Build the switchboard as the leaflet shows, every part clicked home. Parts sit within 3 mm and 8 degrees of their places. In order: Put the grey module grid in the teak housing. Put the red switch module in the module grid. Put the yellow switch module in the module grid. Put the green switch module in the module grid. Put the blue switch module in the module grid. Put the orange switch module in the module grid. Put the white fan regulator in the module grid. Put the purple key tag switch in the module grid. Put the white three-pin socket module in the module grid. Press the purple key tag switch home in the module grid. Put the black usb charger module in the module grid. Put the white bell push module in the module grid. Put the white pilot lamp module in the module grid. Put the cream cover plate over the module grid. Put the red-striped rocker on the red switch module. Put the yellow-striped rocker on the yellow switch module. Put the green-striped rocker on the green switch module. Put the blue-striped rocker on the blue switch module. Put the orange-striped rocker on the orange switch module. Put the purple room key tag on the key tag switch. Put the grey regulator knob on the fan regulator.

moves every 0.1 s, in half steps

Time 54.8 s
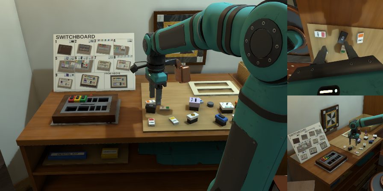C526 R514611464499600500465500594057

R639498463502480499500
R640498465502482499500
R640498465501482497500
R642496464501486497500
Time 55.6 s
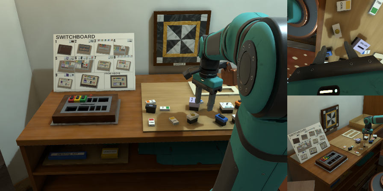C526 R561611453499600501450499586057

R616510471498494496500
R588518477498494496500
R560522485
R531518490
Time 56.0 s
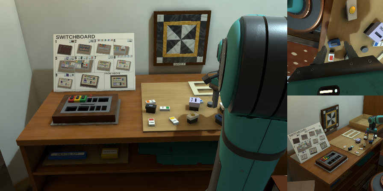C526 R575614449499600500447500585057

hold
R504502498
R502498499
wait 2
R499514498
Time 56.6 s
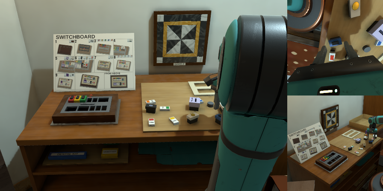C526 R576615449500600500447500585057

R497528499500498500500
R497538499
R497532499
R499520498
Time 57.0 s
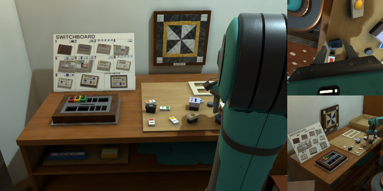C526 R576621449500600499446500584057

hold
hold
R501498497502500499460
R499498498502500499460
